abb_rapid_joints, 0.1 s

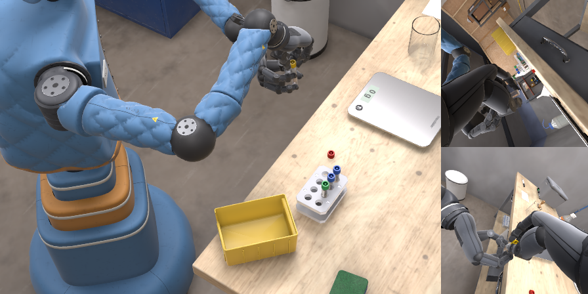R joints 104 41 -83 97 78 -68 30, 601 -150 141, 0 0 -100, 88 48 0, 6, tips 16 36 123, 24 56 124, 6 60 123, -14 43 56. L joints 73 15 -83 84 29 3 -52, 613 -149 79, 85 -53 0, 53 85 0, 0, tips 19 -34 121, 25 -65 122, 6 -34 91, -14 -66 118. Torso joints 306. Camera 314 -1375 1409, 5 62 -78, 98 -17 -7
T_ROB_R: MoveAbsJ [103.6,41.4,-82.9,97.3,78.1,-67.8,30.3], vmax, fine, tool0;
T_ROB_R: g_MoveTo 5.7;
T_ROB_R: Set_thumb [16.3,35.6,123.2];
T_ROB_R: Set_index [24.3,55.8,123.6];
T_ROB_R: Set_middle [5.6,59.8,123.4];
T_ROB_R: Set_ring [-13.5,42.5,56.1];
T_ROB_L: MoveAbsJ [73.2,15.2,-82.7,83.6,28.9,2.7,-52.3], vmax, fine, tool0;
T_ROB_L: g_MoveTo 0.0;
T_ROB_L: Set_thumb [19.0,-33.6,121.3];
T_ROB_L: Set_index [25.2,-65.4,122.5];
T_ROB_L: Set_middle [5.6,-34.1,91.4];
T_ROB_L: Set_ring [-14.4,-66.4,117.7];
Set_torso [305.6];

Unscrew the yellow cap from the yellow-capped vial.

T_ROB_R: g_MoveTo 0.0;
T_ROB_R: Set_thumb [19.6,64.0,110.5];
T_ROB_R: Set_index [23.2,45.0,119.6];
T_ROB_R: Set_middle [5.6,40.1,112.4];
T_ROB_R: Set_ring [-13.4,42.4,56.3];
T_ROB_L: MoveAbsJ [73.6,14.8,-83.0,82.8,29.0,3.2,-52.0], vmax, fine, tool0;
T_ROB_L: g_MoveTo 0.2;
T_ROB_L: Set_thumb [19.1,-33.4,120.8];
T_ROB_L: Set_index [25.3,-65.3,122.5];
T_ROB_L: Set_middle [5.6,-34.6,90.9];
T_ROB_L: Set_ring [-14.4,-65.4,119.7];
